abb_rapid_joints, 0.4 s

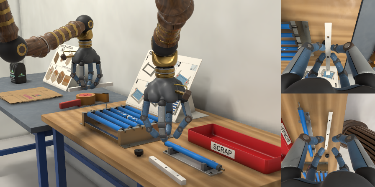R joints 68 70 -130 113 52 -65 -74, 476 -307 134, 1 0 -100, -71 71 -1, 44, tips 0 -32 179, 32 0 179, 0 32 179, -32 0 178. L joints 28 11 -5 93 1 -104 -68, 571 458 142, 0 0 -100, -71 70 0, 26, tips 0 22 177, 23 0 177, 1 -23 177, -22 0 177. Torso joints 668. Base. Camera -309 -1430 582, 51 83 -23, 85 -53 -2
T_ROB_R: MoveAbsJ [67.8,69.6,-129.8,112.7,51.7,-64.9,-73.9], vmax, fine, tool0;
T_ROB_R: g_MoveTo 44.1;
T_ROB_R: Set_thumb [0.0,-31.7,178.6];
T_ROB_R: Set_index [32.0,-0.1,178.8];
T_ROB_R: Set_middle [0.3,32.0,178.6];
T_ROB_R: Set_ring [-32.1,0.3,178.4];
T_ROB_L: MoveAbsJ [28.5,10.9,-5.1,93.3,1.0,-104.3,-67.7], vmax, fine, tool0;
T_ROB_L: g_MoveTo 25.8;
T_ROB_L: Set_thumb [0.0,22.5,177.4];
T_ROB_L: Set_index [23.1,-0.3,177.3];
T_ROB_L: Set_middle [0.8,-22.9,177.0];
T_ROB_L: Set_ring [-22.1,0.4,177.1];
Set_torso [667.6];
Set_base [0.0,0.0,0.0];

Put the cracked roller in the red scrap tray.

T_ROB_R: MoveAbsJ [57.5,65.6,-123.9,111.6,52.6,-71.1,-67.0], vmax, fine, tool0;
T_ROB_R: g_MoveTo 44.4;
T_ROB_R: Set_thumb [0.0,-31.4,178.6];
T_ROB_R: Set_index [31.5,-0.1,178.9];
T_ROB_R: Set_middle [0.3,31.6,178.7];
T_ROB_R: Set_ring [-32.6,0.3,178.4];
T_ROB_L: MoveAbsJ [28.5,10.9,-5.1,93.5,1.0,-104.3,-67.7], vmax, fine, tool0;
T_ROB_L: g_MoveTo 10.9;
T_ROB_L: Set_thumb [0.0,14.6,173.4];
T_ROB_L: Set_index [15.1,6.8,173.7];
T_ROB_L: Set_middle [-5.0,-14.7,172.9];
T_ROB_L: Set_ring [-14.1,-5.4,173.1];
Set_base [0.2,-0.2,0.0];
